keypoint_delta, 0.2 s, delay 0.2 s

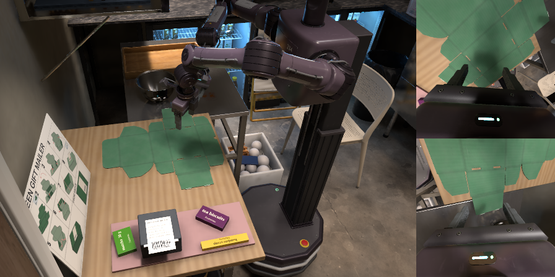R -64 850 1273, -38 92 -9, -89 -39 -23, 80. L -67 792 1034, -4 99 15, 49 -11 86, 80. Base. Camera 955, 2 65 76, 100 -3 0

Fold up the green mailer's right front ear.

R503517502492500499494495499 L502536499525503482478497519 B500500500
